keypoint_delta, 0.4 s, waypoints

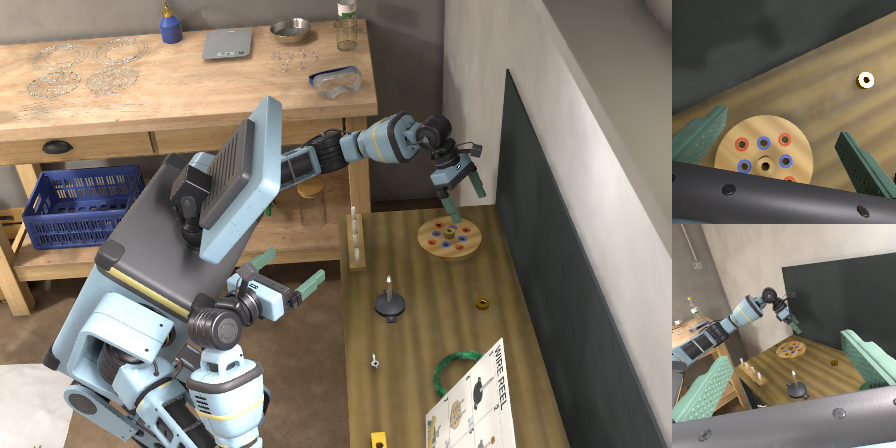R -142 986 1088, 61 7 79, 79 -4 -61, 110. L 253 1228 1549, 40 86 -30, -61 1 -79, 110. Camera 1375, -4 63 77, 100 6 0

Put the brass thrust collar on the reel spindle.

R500500500 L507538449499500500500500499
